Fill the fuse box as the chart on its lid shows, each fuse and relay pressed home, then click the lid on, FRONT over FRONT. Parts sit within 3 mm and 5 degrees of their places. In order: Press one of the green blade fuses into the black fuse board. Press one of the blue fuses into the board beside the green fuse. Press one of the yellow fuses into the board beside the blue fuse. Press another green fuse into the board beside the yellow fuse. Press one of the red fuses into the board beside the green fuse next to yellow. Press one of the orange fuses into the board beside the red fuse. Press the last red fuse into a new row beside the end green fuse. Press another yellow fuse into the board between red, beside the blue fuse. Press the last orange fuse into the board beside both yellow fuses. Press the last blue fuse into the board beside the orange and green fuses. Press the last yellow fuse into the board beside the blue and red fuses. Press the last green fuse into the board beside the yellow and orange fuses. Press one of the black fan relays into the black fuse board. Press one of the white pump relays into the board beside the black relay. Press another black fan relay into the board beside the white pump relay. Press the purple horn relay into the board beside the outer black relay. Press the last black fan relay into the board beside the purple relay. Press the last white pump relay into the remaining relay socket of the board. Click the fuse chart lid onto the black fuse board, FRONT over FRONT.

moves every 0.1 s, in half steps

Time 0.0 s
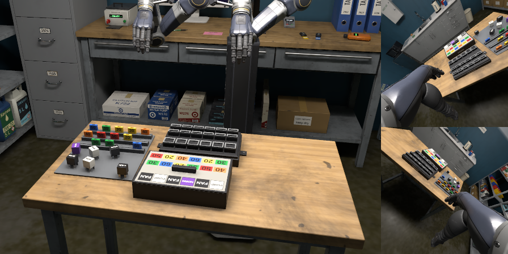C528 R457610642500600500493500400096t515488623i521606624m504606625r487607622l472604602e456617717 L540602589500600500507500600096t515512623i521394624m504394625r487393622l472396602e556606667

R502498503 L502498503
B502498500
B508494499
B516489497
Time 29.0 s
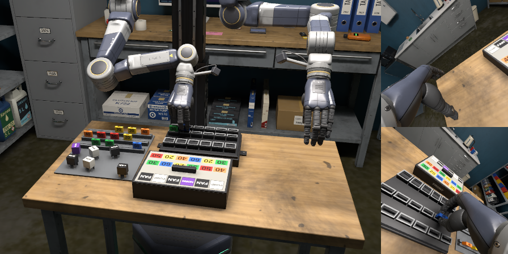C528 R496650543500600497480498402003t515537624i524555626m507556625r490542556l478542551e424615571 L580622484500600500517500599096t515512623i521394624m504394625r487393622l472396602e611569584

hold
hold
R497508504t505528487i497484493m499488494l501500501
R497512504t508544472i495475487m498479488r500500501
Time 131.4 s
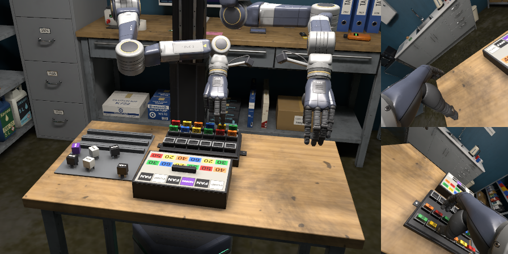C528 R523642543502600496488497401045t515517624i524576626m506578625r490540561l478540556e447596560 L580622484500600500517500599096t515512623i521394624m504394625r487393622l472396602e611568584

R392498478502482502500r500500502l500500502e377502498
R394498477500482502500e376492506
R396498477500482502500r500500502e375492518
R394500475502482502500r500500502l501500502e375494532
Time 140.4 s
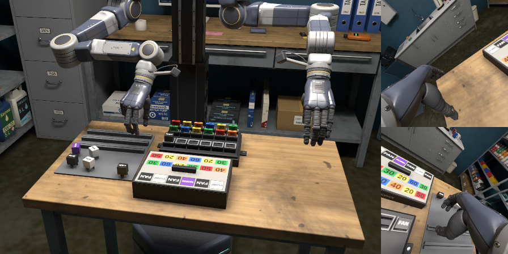C528 R458642525500600498454499411048t515515624i524578625m506578625r490541561l478540556e395594573 L579622484500600500517500599096t515512623i521394624m504394625r487393622l472396602e611569584

R398500489502532500500m500501500e453496538
R398502489502532500500r500500502e457498540
R398508489500532500500r500500502l501500501e463502539
R404516490500530500500r500500502e469506538
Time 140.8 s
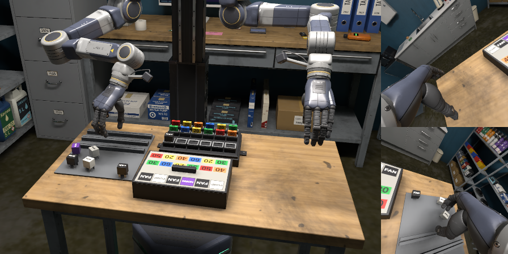C528 R438643522500600499436500423048t515515624i524578625m506578625r490541564l478540558e385594582 L580622484500600500517500599096t515512623i521394624m504394625r487393622l472396602e611569584

R424524492500526500500e481510529
R447528495500520500500r500499501l500499501e492512517
R469526498500512502500r500499501
R486518500500508502500
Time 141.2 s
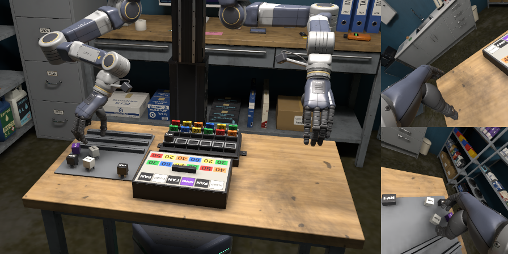C528 R423649520500600500423500436048t515515624i524578625m506579625r490540566l478539559e382596587 L579622484500600500517500599096t515512623i521394624m504394625r487393622l472396602e611569584

R496512501
R498512502500504500500
hold
hold
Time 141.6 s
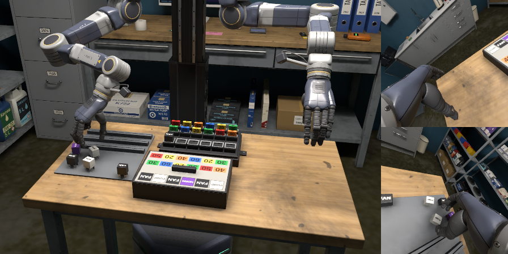C528 R423651520500600500421500439048t515515624i524578625m506579625r490540566l478539560e382598587 L579622484500600500517500599096t515512623i521394624m504394625r487393622l472396602e611569584

hold
R500508502t500505500i500495500m500496500
R500518502
R500524502498502500500t500505500i500495500m500496500
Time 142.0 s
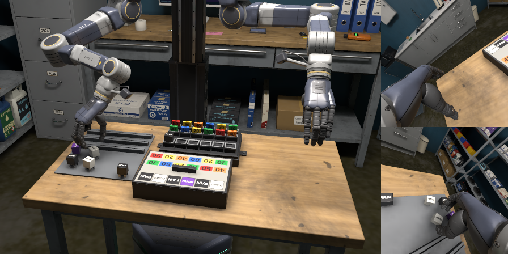C528 R423653520500600500421500439044t515517624i524576625m506577625r490540566l478539560e383599587 L579622484500600500517500599096t515512623i521394624m504394625r487393622l472396602e611569584

R500526502t500504500i500495500m500496500
R502524502t500504500i500495500m500496500
R500520502t500504500i500495500m500496500e504502498
R499516504t500504500i500495500m500496500
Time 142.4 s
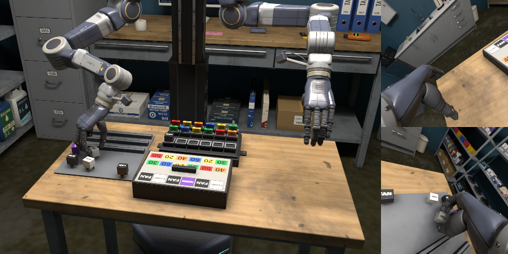C528 R423659520500600499421499439032t515523624i524569625m506571625r490540566l478539560e384601587 L579622484500600500517500599096t515512623i521394624m504394625r487393622l472396602e611569584

R498508502t500504500i500495500m500496500
R498504502t500505500i500495500m500496500
Rt500505500i500495500m500496500
Rt500505500i500494500m500496500
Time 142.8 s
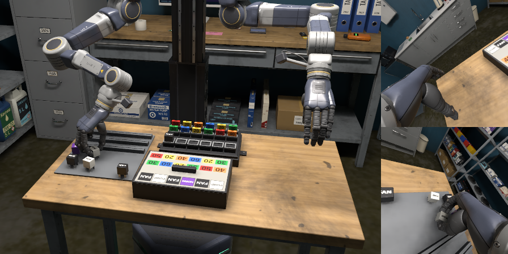C528 R423660520500600499421499439022t515527625i524563626m506566625r490540566l478539560e384601587 L579622484500600500517500599096t515512623i521394624m504394625r487393622l472396602e611569584

Rt500499500i499500500m500496501
Rt501503499i499498499m501500500
Rt501512497i499494498m500497498r500500499l501501499
Rt502521494i499490497m500494497r500500497l501501497
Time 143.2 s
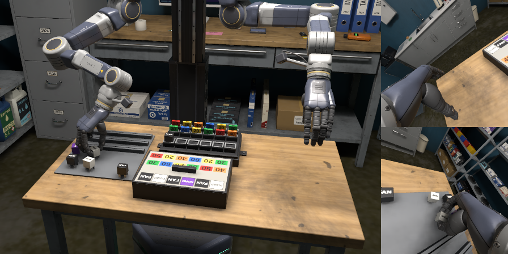C528 R423660520500600499421499439021t515528624i524562626m507565625r490540566l478539559e384601587 L579622484500600500517500599096t515512623i521394624m504394625r487393622l472396602e611569584

R498496502t502525492i498487496m499490496
R498478502t503523492r500500497l501500497
R500456502i498486495r500500497l501500498
R506430503500492500500l500500498
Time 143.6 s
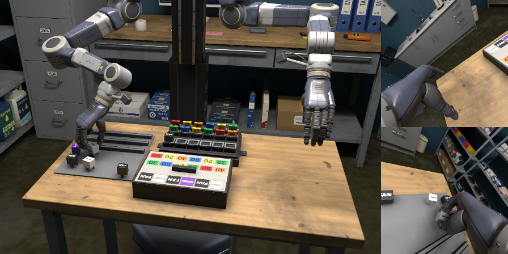C528 R423657520500600499420499439018t514530624i524562626m506564625r490540562l479540556e383600587 L579622484500600500517500599096t515512623i521394624m504394625r487393622l472396602e611569584

R517414504500484500500r500500497l500500498e488458487
R541422507500476500500e501458476
R572444509500472500500r500501497l500501498e518474465
R592470510500472500500e533488457
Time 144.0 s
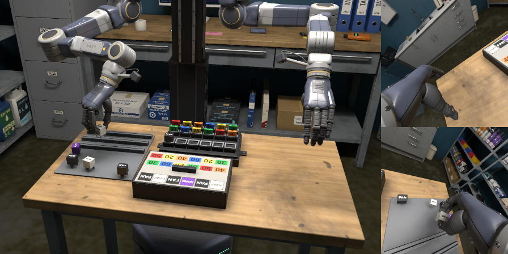C528 R430641521500600499430499429018t514529624i525562626m506564625r490540559l479540554e384592582 L579622484500600500517500599096t515512623i521394624m504394625r487393622l472396602e611569584

R600490511500472500500e543496454
R602498511498472500500r500501498l500501498e548500453
R600498511498470500500e553502457
R600498511498470500500e557500458
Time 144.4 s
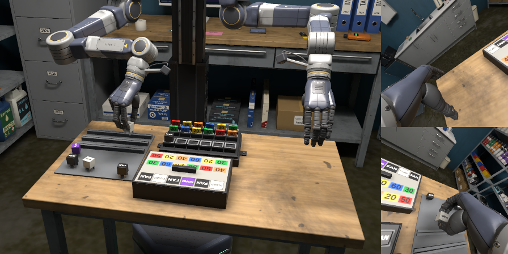C528 R455638523499600499449498414018t514529624i525562626m506564625r490541556l478541551e394592572 L580623484500600500517500599096t515512623i521394624m504394625r487393622l472396602e611569584

R601500513500472500500r500502499e559498460
R601500513500472500500e564498462
R600498511498472500500e564498466
R596502510498472500500e563500472
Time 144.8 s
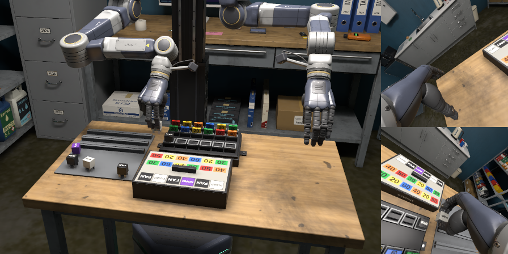C528 R477638525499600498469498405018t514529624i525562626m506564625r490543556l478542551e408591563 L580623484500600500517500599096t515512623i521394624m504394625r487393622l472396602e611569584

R588508511500474498500e560500478
R566520510500482498500e545504486
R541530507500490500500
R519526504
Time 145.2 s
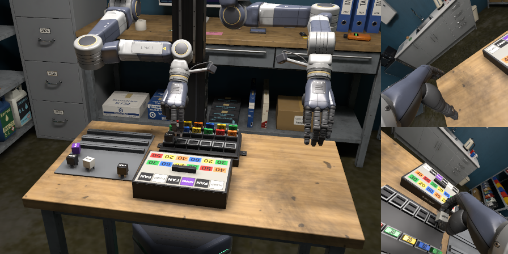C528 R492642526499600498482498402018t514529624i525562626m506564625r490543556l478542551e419592560 L580622484500600500517500599096t515512623i521394624m504394625r487393622l472396602e611569584

R504518503500498498500
R498514502
R496510502
R498504502
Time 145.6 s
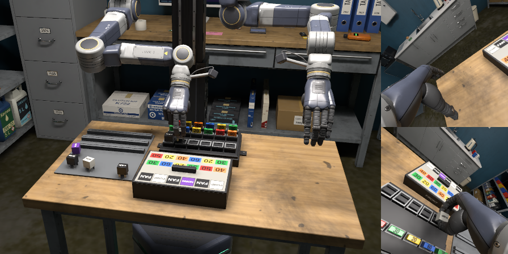C528 R493646526500600498484498401018t514529624i525562626m506564625r490543556l478542551e419594561 L579622484500600500517500599096t515512623i521394624m504394625r487393622l472396602e611569584

hold
hold
hold
R498500502498510496500
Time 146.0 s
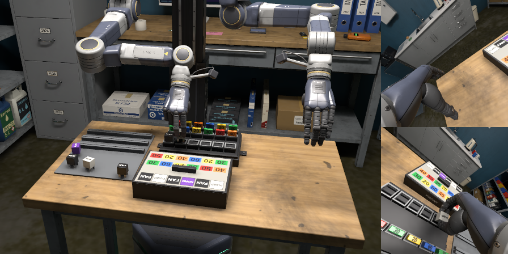C528 R494646526500600498483498402018t514529624i525562626m506564625r490543556l478542551e419594561 L580622484500600500517500599096t515512623i521394624m504394625r487393622l472396602e611569584

R498502502497518494500t504523493m499490496
R498504502498514496500
R498506502
R498510502
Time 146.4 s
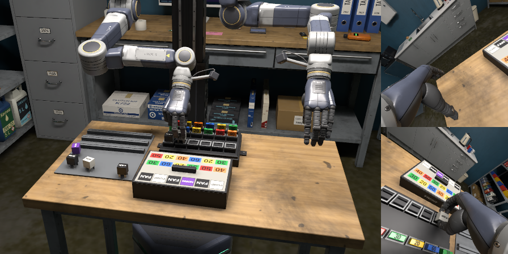C528 R494648526502600496475497403018t515529625i525562626m506564625r490543556l478542551e421596561 L580622484500600500517500599096t515512623i521394624m504394625r487393622l472396602e611569584

R498512502
R498510502
R498508502
hold
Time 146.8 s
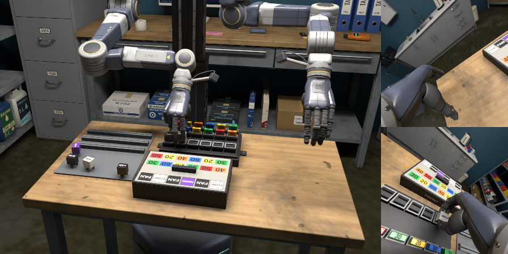C528 R494649526502600496475497403018t515529625i525562626m506564625r490543556l478542551e421597561 L580622484500600500517500599096t515512623i521394624m504394625r487393622l472396602e611569584

hold
Rt504529488i496484494m500488495r499500501
R496508502t507546474i495475488m499479489l501500501
R496512502t510556461i494468483m499473484
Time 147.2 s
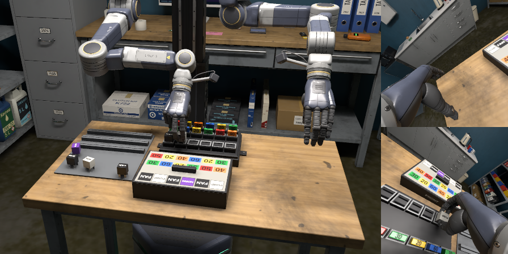C528 R494649526502600496475497403018t514530624i523562625m504563624r490543556l478542551e421597561 L580622484500600500517500599096t515512623i521394624m504394625r487393622l472396602e611569584

R494516503t511555461i495467483m501472484e498500500
R493524505r500500499l500500499
R493528507i494467482m500472484
R491536507t510555461i494467483
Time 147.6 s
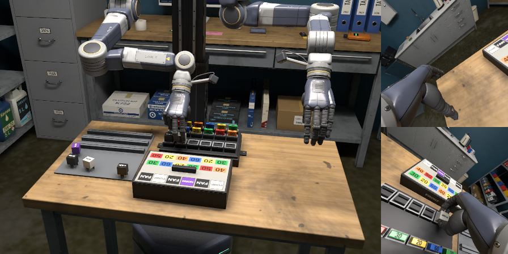C528 R494651527503600495475496403017t515531623i524562626m506564624r490543556l478542551e421598562 L580622484500600500517500599096t515512623i521394624m504394625r487393622l472396602e611569583

R491542507
R493534509
hold
hold
